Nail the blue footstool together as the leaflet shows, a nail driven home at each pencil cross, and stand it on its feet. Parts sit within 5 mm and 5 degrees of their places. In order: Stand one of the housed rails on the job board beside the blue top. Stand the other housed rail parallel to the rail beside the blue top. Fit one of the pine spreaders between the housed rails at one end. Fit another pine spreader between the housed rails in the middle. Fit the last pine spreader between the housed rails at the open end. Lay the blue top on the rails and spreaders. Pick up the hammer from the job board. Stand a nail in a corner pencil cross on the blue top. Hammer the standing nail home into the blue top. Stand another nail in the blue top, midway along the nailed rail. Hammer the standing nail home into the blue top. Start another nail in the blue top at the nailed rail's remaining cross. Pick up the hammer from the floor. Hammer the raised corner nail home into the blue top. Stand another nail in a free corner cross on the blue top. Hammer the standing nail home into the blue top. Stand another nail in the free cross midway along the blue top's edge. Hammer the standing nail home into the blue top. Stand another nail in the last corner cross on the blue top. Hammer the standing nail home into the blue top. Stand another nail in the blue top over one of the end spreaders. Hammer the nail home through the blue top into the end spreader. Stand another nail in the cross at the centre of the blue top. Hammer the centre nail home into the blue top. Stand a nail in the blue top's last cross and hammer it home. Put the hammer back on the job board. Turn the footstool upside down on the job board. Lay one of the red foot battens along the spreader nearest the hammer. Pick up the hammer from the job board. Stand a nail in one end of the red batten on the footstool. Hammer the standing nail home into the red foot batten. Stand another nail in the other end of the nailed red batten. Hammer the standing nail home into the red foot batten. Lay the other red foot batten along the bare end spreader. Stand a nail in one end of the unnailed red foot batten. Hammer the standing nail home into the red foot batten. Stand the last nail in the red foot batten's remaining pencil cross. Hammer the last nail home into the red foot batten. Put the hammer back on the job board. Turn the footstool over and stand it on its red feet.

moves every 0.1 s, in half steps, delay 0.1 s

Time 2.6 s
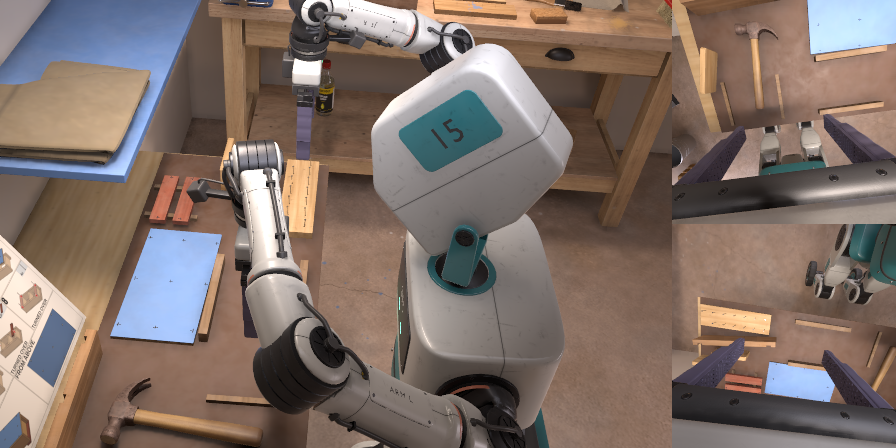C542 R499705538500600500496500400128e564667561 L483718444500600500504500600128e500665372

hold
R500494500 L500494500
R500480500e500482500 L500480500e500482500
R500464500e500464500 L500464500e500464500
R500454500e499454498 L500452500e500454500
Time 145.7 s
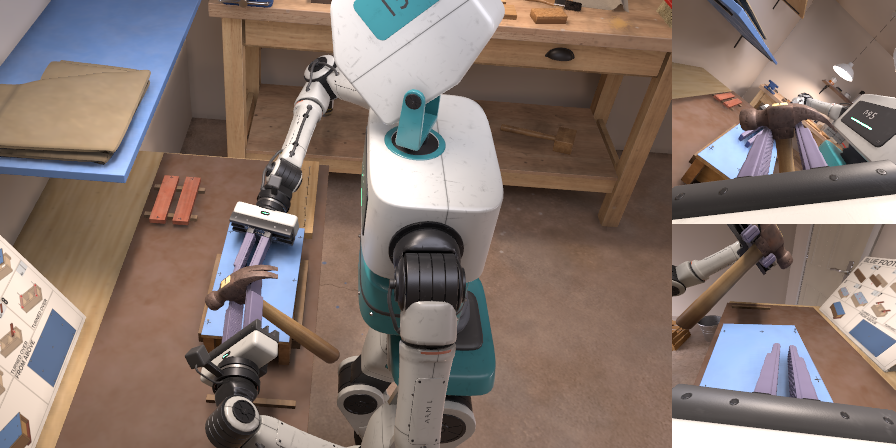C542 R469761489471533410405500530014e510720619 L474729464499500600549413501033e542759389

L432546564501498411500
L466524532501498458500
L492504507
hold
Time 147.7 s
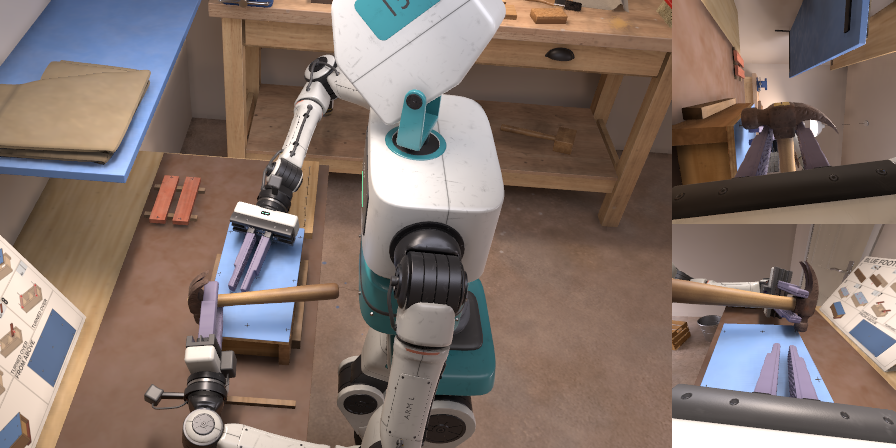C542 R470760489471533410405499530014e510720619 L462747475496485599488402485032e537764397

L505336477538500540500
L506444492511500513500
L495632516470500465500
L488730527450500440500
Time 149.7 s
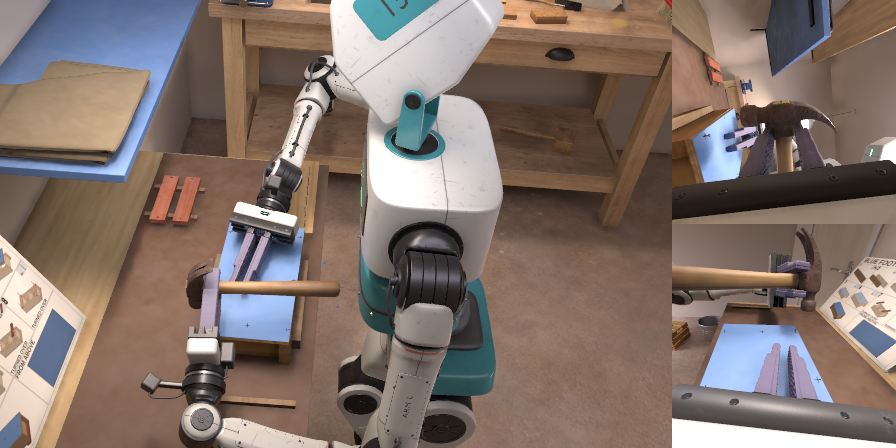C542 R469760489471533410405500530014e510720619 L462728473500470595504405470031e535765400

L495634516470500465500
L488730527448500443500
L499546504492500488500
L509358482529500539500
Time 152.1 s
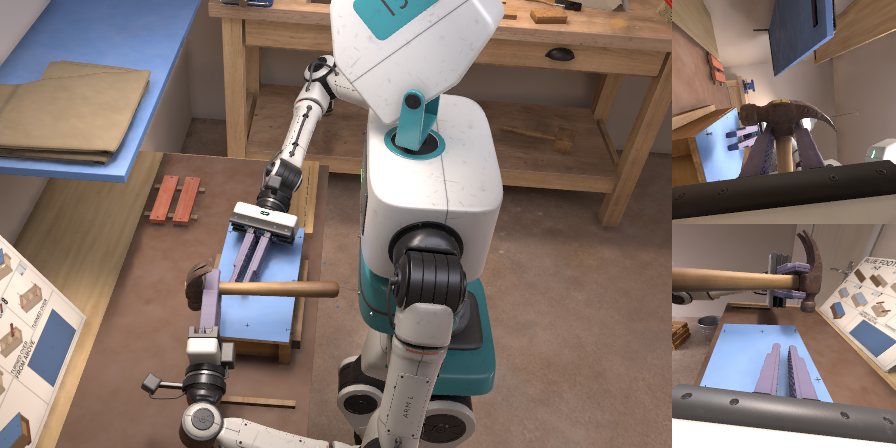C542 R469760489471533410405500530014e510720619 L462731474499481598502402481030e535763397

L509542503457498497500e498460442
Le498482475
hold
hold
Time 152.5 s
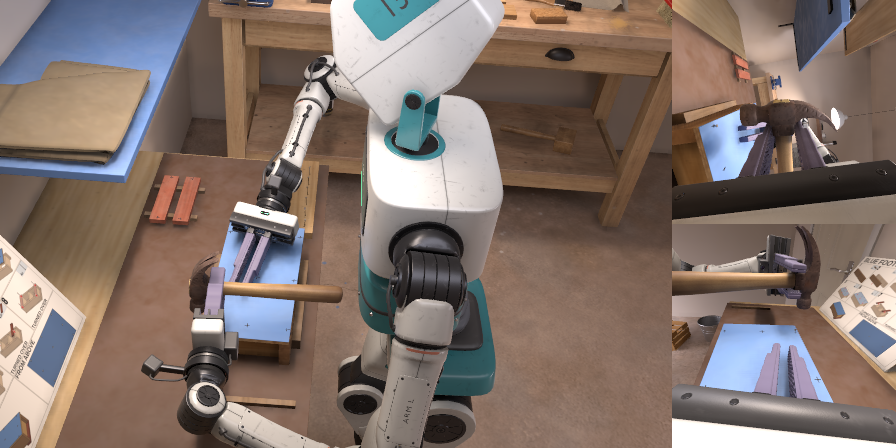C542 R469760489471533410405500530014e510720619 L463737474498500600500400500030e534758389

L500420500501500548500
L498350501499500595500
L501350502496500613500
L501388502498500614500
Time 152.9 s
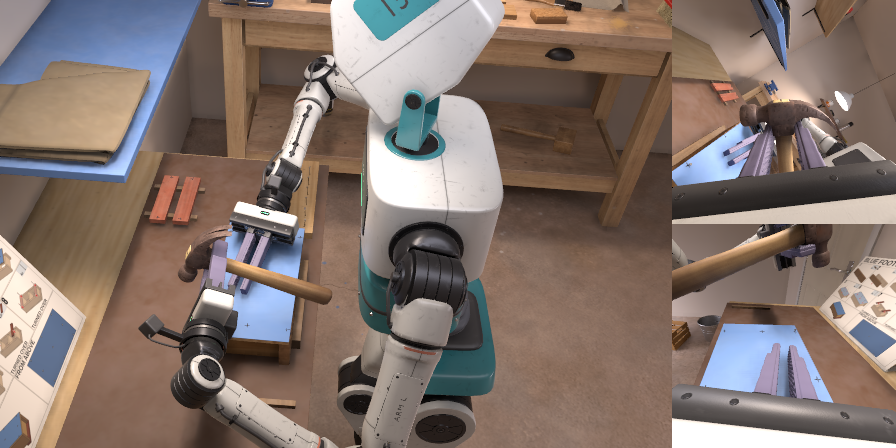C542 R469760489471533410405500530014e510720619 L463714474499501600554416502030e524756391

L500408500502500613500
L499422498501500602500
L500454500499500563500
L498486501501500523510
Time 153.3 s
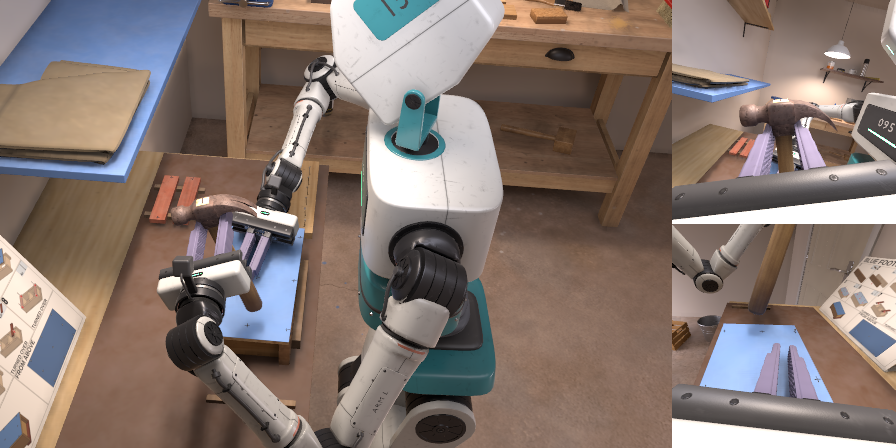C542 R469761489471533410405500530014e510720619 L463698474498501600596471502030e512754396

hold
hold
hold
L500498500499500498460
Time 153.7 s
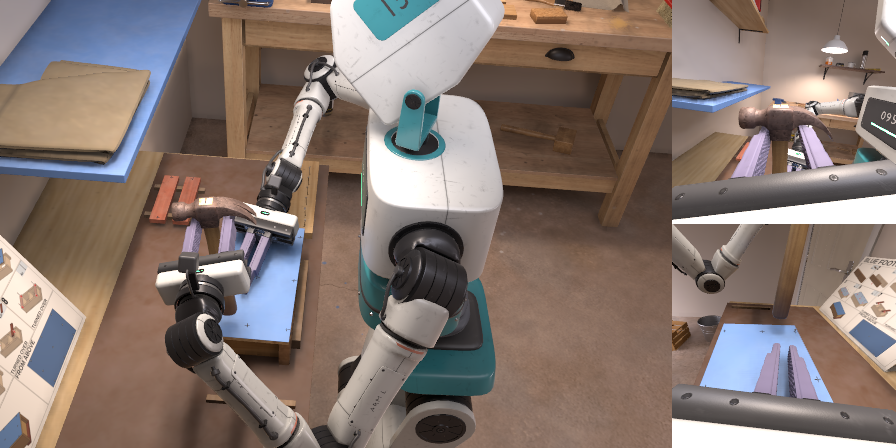C542 R469761489471533410405500530014e510720619 L463698474499500600596473501041e513755397

L500500500499500498460
hold
hold
hold
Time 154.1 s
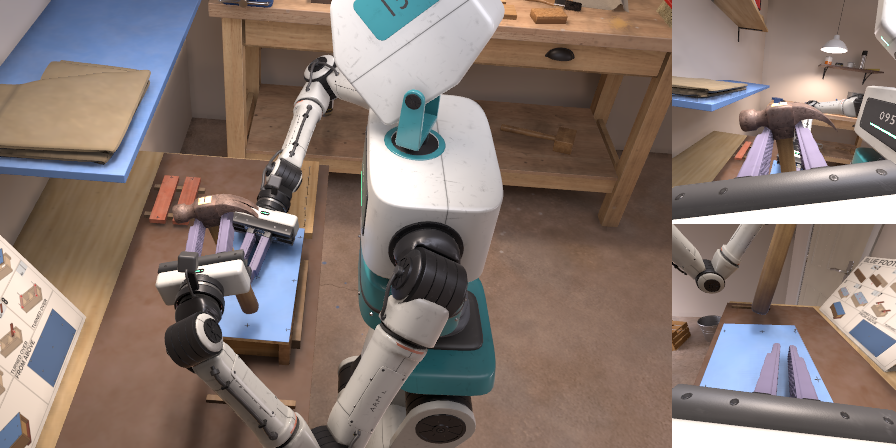C542 R469761489471533410405500530014e510720619 L463698474499501600596472501032e512755397

hold
L498502501502500493500
L498530501502500453500
L500562500503500409500
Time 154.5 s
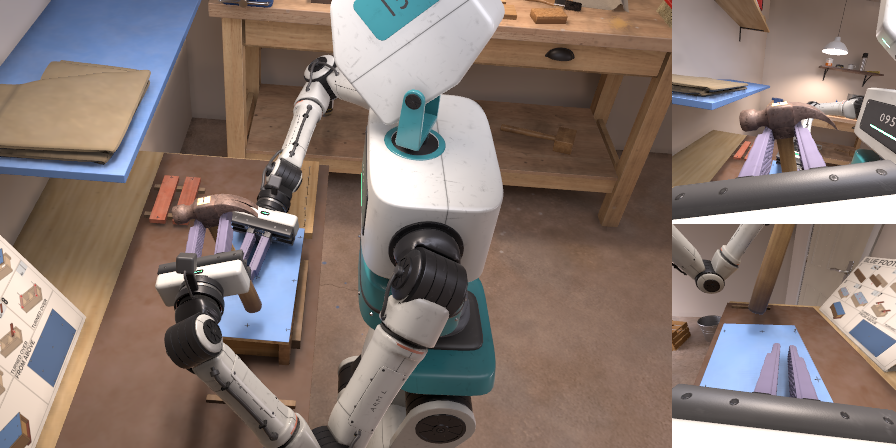C542 R469761489471533410405500530014e510720619 L463701474499500600591458501031e515755396

L499582498503498390500
L499594498502500386500
L498630501500502389500
L498652501501500397500
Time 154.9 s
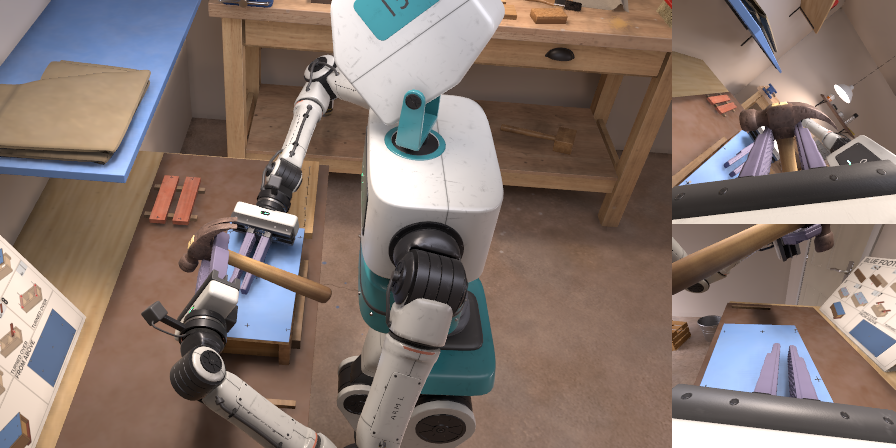C542 R469761489471533410405500530014e510720619 L463724474499500600529404500031e529758390

L502604499500500435500
L503534501
L501500502497500499500
hold
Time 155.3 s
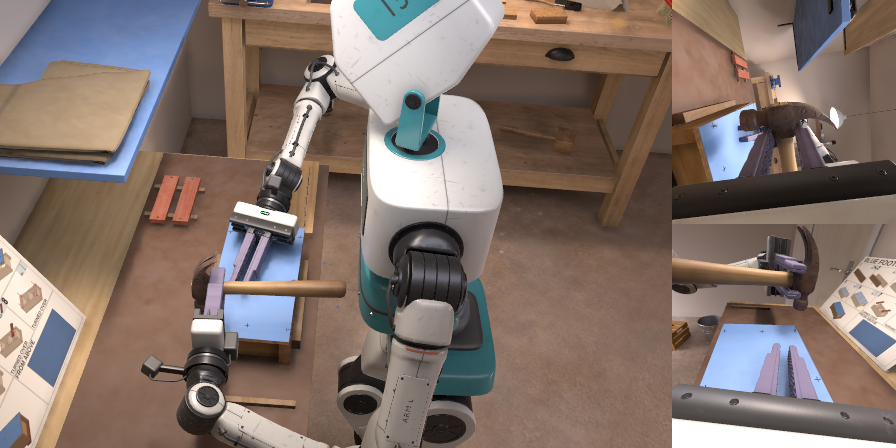C542 R469761489471533410405500530014e510720619 L463737474498500600500400500031e534759390

L499490498507500502500
L496456495533502512500
L493426492555502520500
L494444494541500516500
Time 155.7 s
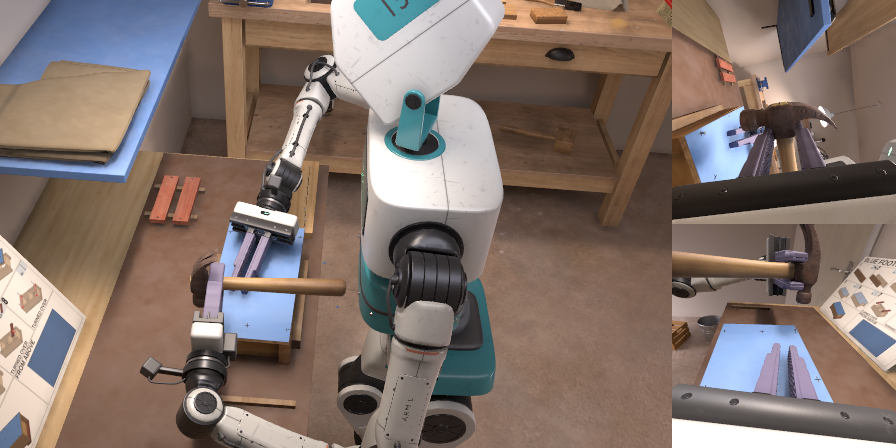C542 R469761489471533410405500530014e510720619 L463729473500478598508403478031e534764398

L496502501510500499500
L491642518470500464500
L488732527448500443500e523482466
L499548504490500488500
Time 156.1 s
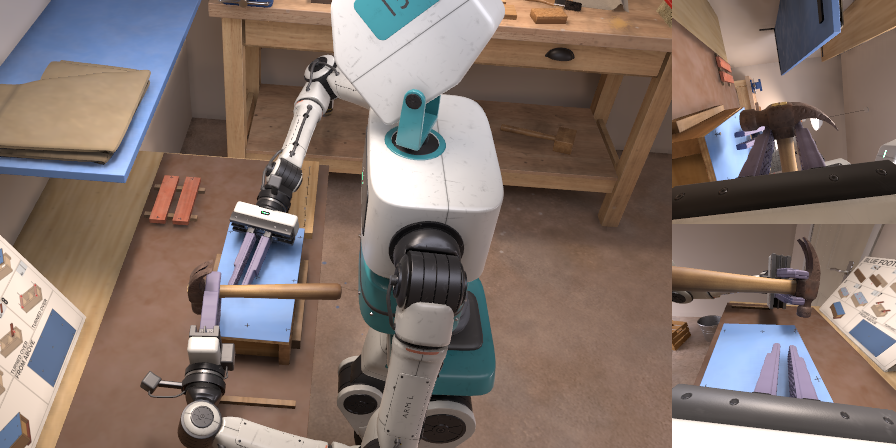C542 R469760489471533410405500530014e510720619 L461748476497487599491401487034e537764397

L509358481529500537500
L506336479537500538500
L506446494510500512500
L495634516470500465500
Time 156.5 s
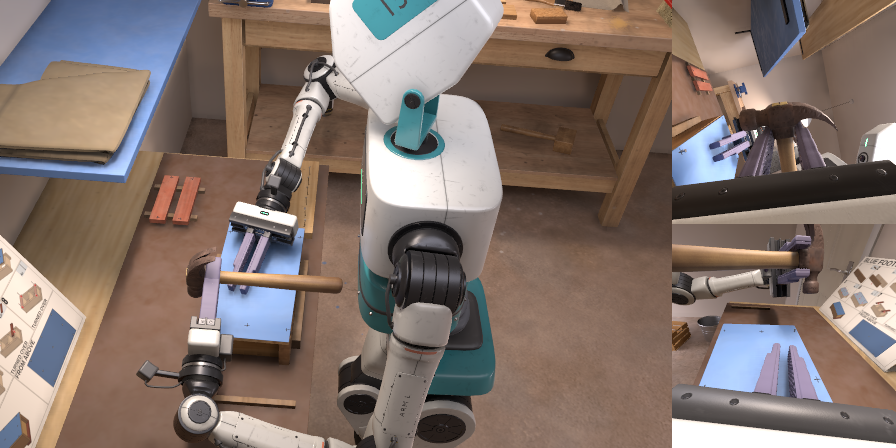C542 R469760489471533410405500530014e510720619 L462728473500473596509404473031e535765400

L485730526448500443500
L497546505490500488500
L509358482529500539500e484508516
L508336479538502540500e478510517
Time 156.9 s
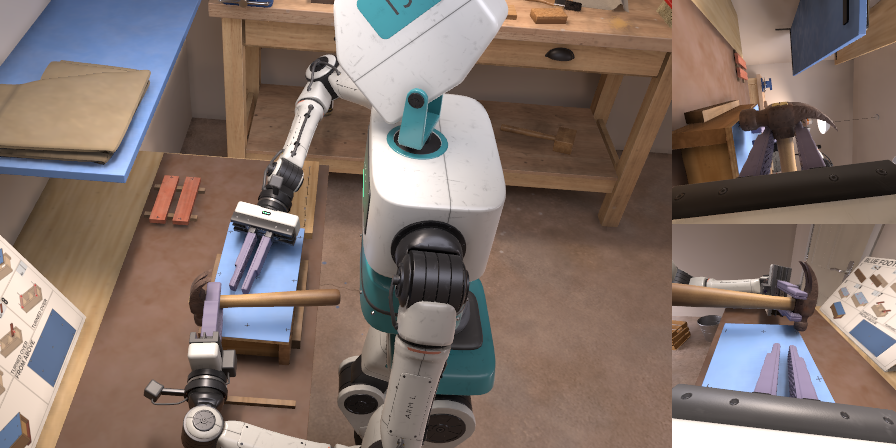C542 R469760489471533410405500530014e510720619 L461736474498478598503402478030e536765399

L506444492510502512500
L495632516470500465500
L488730527450498442500
L499546504493500490500
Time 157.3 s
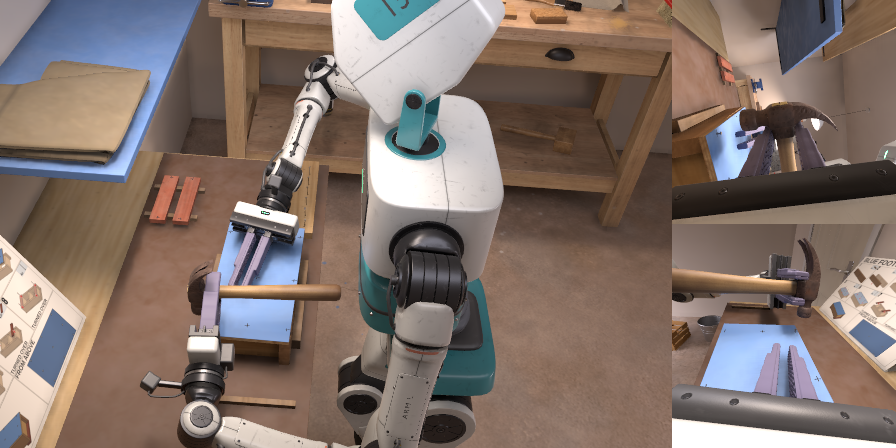C542 R469761489471533410405500530014e510720619 L461748476497488599490401487035e537764397

L509358482529500539500
L506336479537500538500
L506444492510500512500
L495632516471500467500e519488475
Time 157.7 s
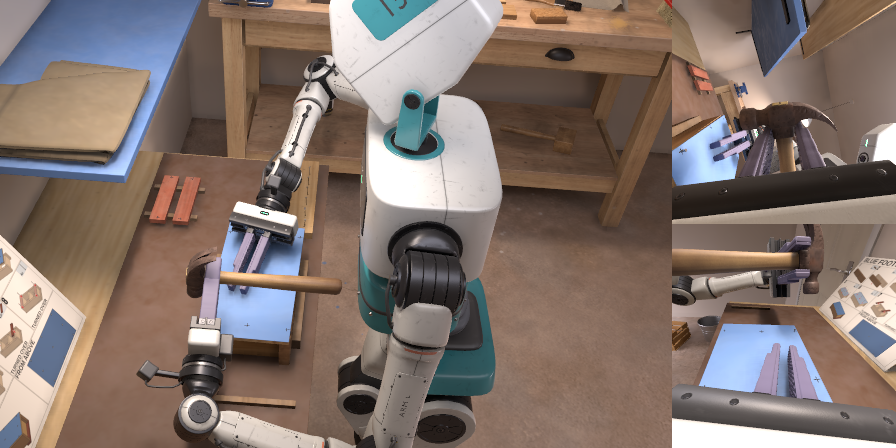C542 R469760489471533410405500530014e510720619 L462729473500474596508404474031e534765400

L488730527450500442500e521482466
L499546504492500488500
L509358482529500539500
L506336479536500541500
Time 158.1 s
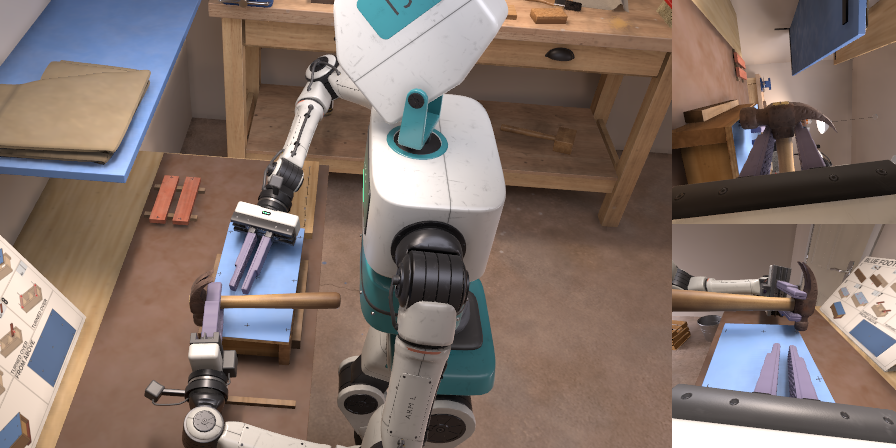C542 R469760489471533410405500530014e510720619 L461736474498478598502402478030e536765399

L506444492510500512500
L495632516470500465500
L488730527450500442500
L499546504493500490500
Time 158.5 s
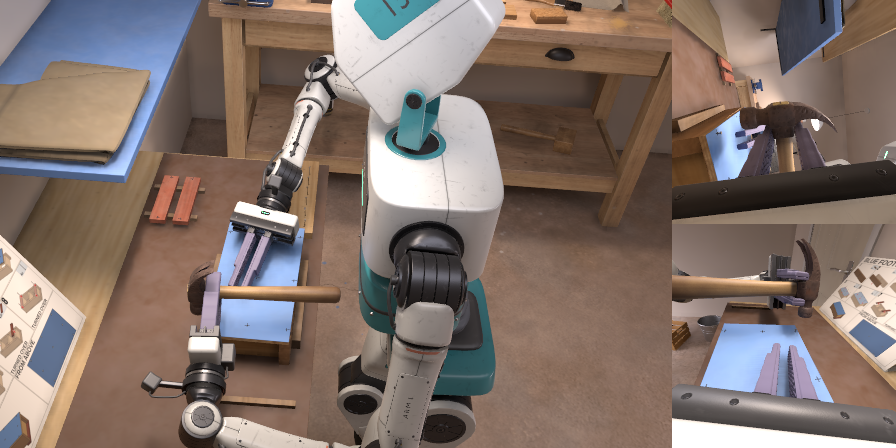C542 R469761489471533410405500530014e510720619 L461748476497487599490401487035e537764397

L509358482529500539500e484506516
L506336479538500540500
L506444492510502512500
L495632516470500465500
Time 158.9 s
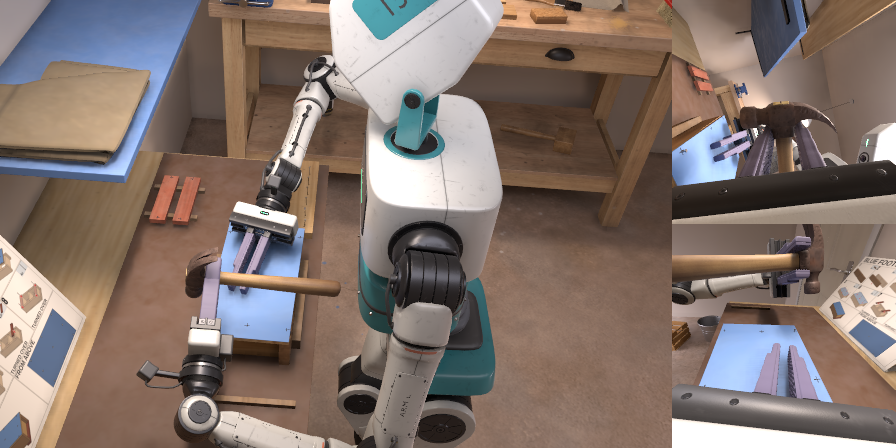C542 R469760489471533410405500530014e510720619 L462729473500474596508404474031e534765399

L488730527448500443500
L499546504493500490500
L509358481529500539500
L506336479538500540500
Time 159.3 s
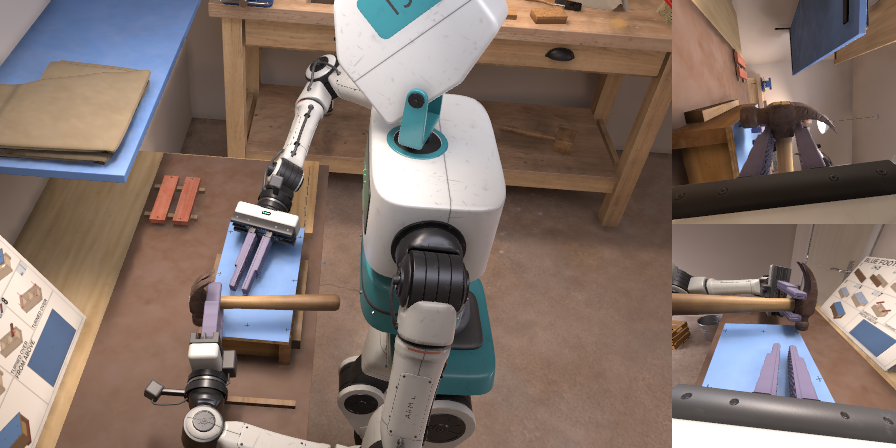C542 R469760489471533410405500530014e510720619 L461737474499478598502402478031e536765399

L506444494510500512500
L495632516470500465500e521488472
L487730525450500442500e520484464
L499546503493500490500
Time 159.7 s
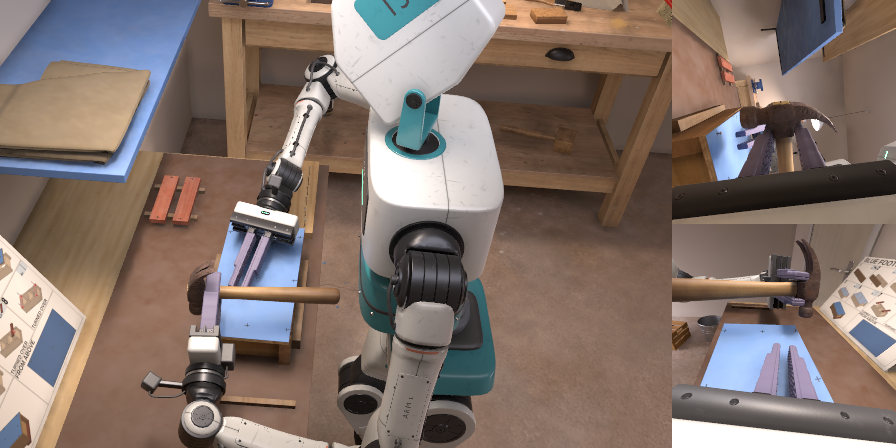C542 R469761489471533410405500530014e510720619 L461748476497488599490401487035e536763396

L509358482529500539500
L507336481537500538500
L506444494510500512500
L495632516471500467500
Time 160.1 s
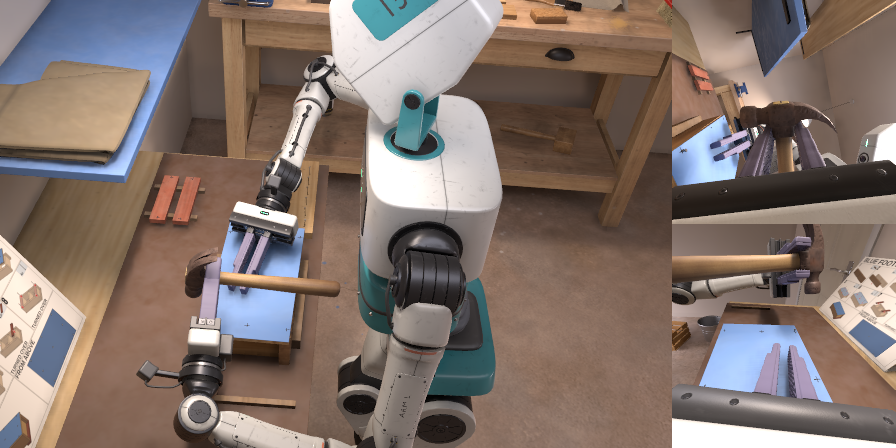C542 R469760489471533410405500530014e510720619 L462729473500474597508404474031e535765399

L487730525450500442500
L499546504492500488500
L509358482529500539500e486506515
L506336479538500540500
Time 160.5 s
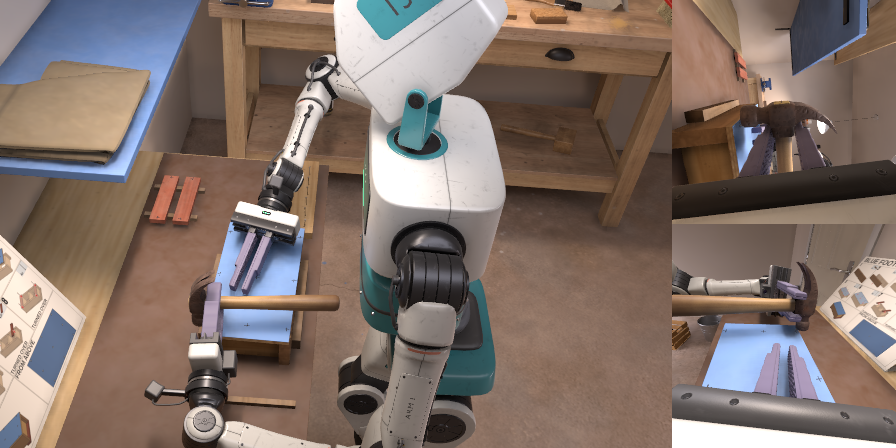C542 R469760489471533410405500530014e510720619 L461737474498478598502402478031e536765399

L506444492511500513500
L495632516471500467500
L488730527448500443500
L499546504492500488500
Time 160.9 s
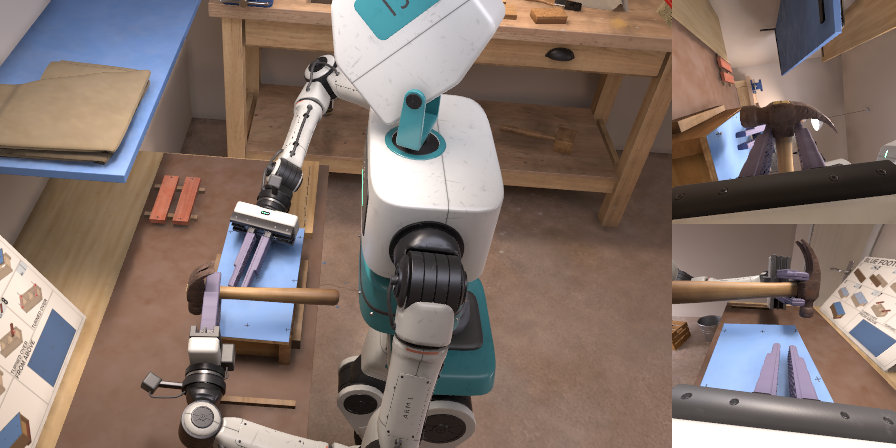C542 R469760489471533410405500530014e510720619 L461748476497488599491401488034e537764397

L509364482524500536500
L508374485507502527500
L514488498461500498500e490454434
L509538501463498489500e501460443
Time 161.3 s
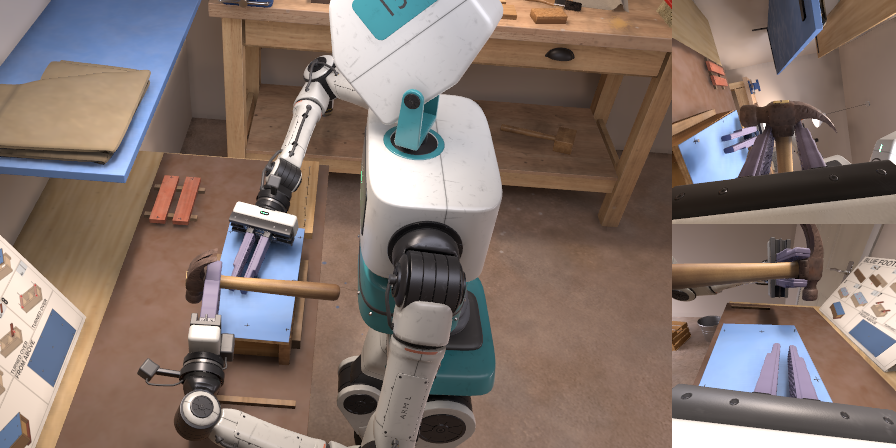C542 R469760489471533410405500530014e510720619 L463735474498494600502400494031e535760392

L500516500
hold
L500496500500500500500
hold
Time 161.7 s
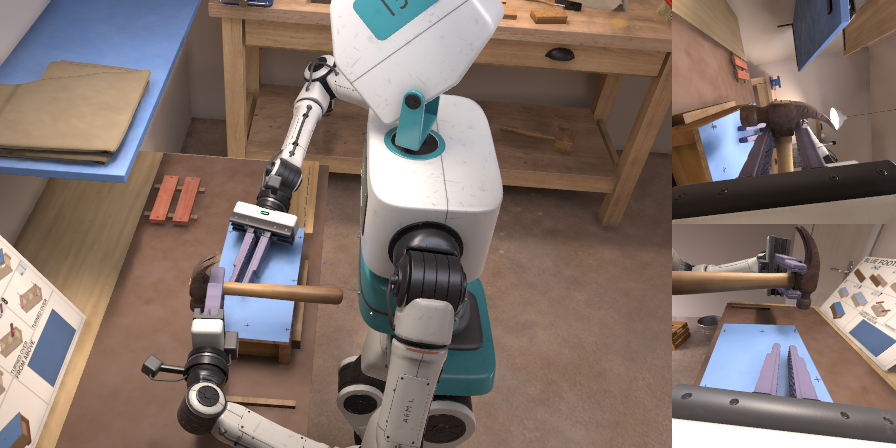C542 R469760489471533410405500530014e510720619 L463737474498500600500400500031e535758389

hold
L497458497534502500500
L495422491562504497500
L496442493547504498500
